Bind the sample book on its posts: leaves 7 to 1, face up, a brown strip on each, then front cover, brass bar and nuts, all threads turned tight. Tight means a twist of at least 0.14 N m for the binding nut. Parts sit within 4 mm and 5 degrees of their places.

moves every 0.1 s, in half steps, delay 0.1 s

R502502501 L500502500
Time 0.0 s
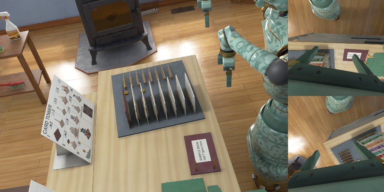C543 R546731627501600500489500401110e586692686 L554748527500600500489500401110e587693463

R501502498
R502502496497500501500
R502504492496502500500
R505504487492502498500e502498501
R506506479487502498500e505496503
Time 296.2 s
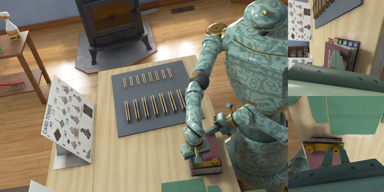C543 R509797449500600500404500473022e522742521 L524799492421561513560580490000e630796464

R500504500497588501500
R500504500499606502500
R502504501499612502500e490498502
R502504501499612502500
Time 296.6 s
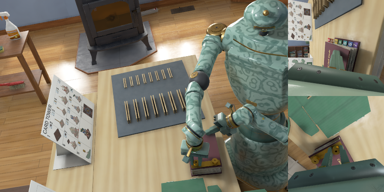C543 R509797449500600500412500547022e521742521 L524799492421560513560580490000e630796464

R499504502499610502500
R499504502499610502500
R501504503499610502500
R501504503499610502500
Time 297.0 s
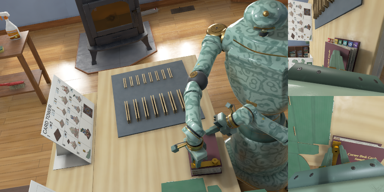C543 R509797449500600500467500594022e520742521 L524799492421560513560580490000e629796464

R501504503499608502500
R501504503499610502500e500494500
R501504503498612499500
R501504503498610499500
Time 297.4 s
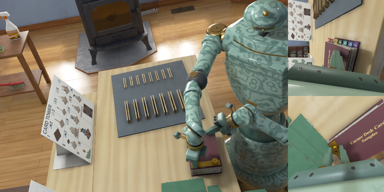C543 R509797449500600500549500587022e519742521 L524799492421560513560580490000e629796464

R501504503500610500500
R502504501499610502500
R502504501499610502500
R502504501499610502500e496494503
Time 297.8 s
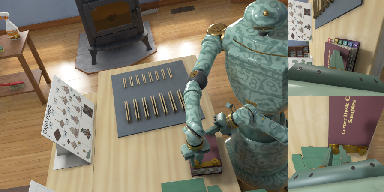C543 R509797449500600500599500511022e520741521 L524799492421561513560580490000e630796464

R502504501497610501500
R502504501497610501500
R502504501500610500500
R502504501500610500500
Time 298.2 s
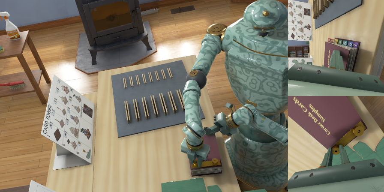C543 R509797449500600500581500442022e519741522 L524799492421561513560580490000e629796464

R502504501499610502500
R502504501499612502500
R500504500497612501500e498492499
R500504500497610501500
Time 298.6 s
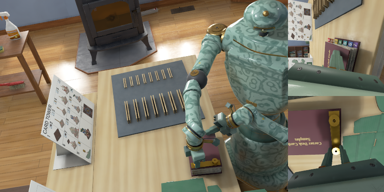C543 R509797449500600500510500401022e519740521 L524799492421561513560580490000e629796464

R500504500499602502500
R500504500500564500500
hold
hold
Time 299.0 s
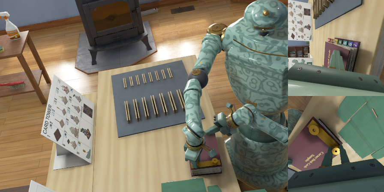C543 R509797449500600500452500412022e520739521 L524799492421560513560580490000e630796464

hold
R502502501500452500511
R502500501500404500500
R502500501500388500500
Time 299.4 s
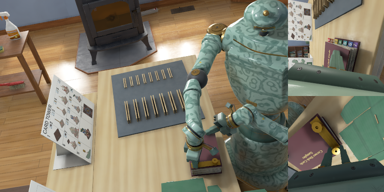C543 R510797449500600500475500403033e520739521 L524799492421561513560580490000e630796464

R501502503503388499500
R499502502503390499500
R500500500501388498500e496496500
R500500500500388500500
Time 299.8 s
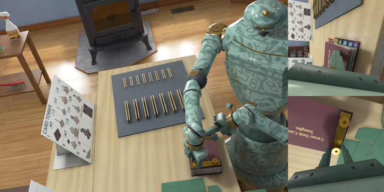C543 R510797450500600500557500418033e519741521 L524799492421560513560580490000e630796464

R500502500502388501500
R502502501503390499500
R501502503503390499500
R499502502500388500500
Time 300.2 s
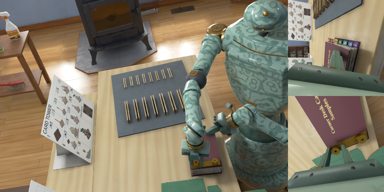C543 R510797450500600500600500500033e518741522 L524799492421560513560580490000e629796464

R498502499500388500500
R498502499503388499500
R500502500503390499500
R502502501500388500500e497498501
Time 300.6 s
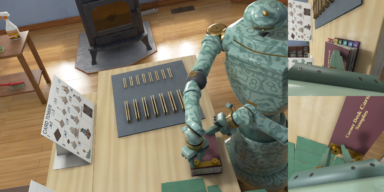C543 R509796450500600500573500568033e519742522 L524799492421561513560580490000e629796464

R499502502500388500500
R500500500502388501500
R501502498503388499500
R499502497501388498500
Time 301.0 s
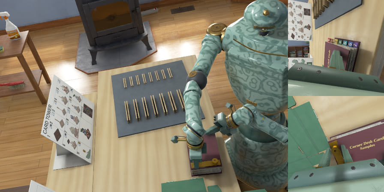C543 R510796450500600500497500600033e519742522 L524799492421561513560580490000e630796464

R498502499501388498500
R500502500502388501500
R502502501500396500500
R500502500500436500500
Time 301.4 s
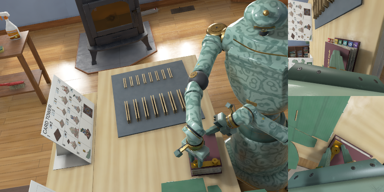C543 R509796450500600500423500564033e521742521 L524799492421560513560580490000e630796464

R498502499500478500467
hold
hold
hold
R500500500500510500500
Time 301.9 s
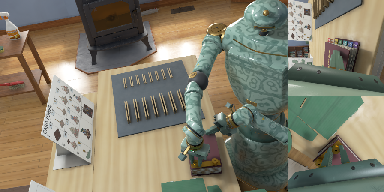C543 R509796450500600500412500548023e520743521 L524799492421561513560580490000e630796464

R500500500500550500500e495492502
R500500500499592502500
R499500502499610502500
R499500502497612501500
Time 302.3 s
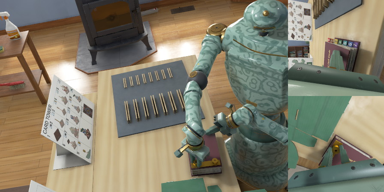C543 R509796450500600500444500583023e519742521 L524799492421561513560580490000e629796464

R499502502497614501500
R501502503500614500500
R501502503500614500500
R501502503499612502500
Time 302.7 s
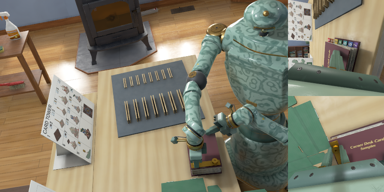C543 R509796449500600500517500599022e519742522 L524799492421560513560580490000e629796464

R501500503499614502500e495492502
R501500503499614502500
R501500503500614500500
R503500504497614501500
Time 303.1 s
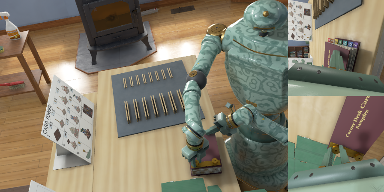C543 R509796449500600500586500551022e519741521 L524799492421560513560580490000e629796464

R503500504499614502500
R503502504500612500500
R504500502500614500500
R504500502500614500500e502490501
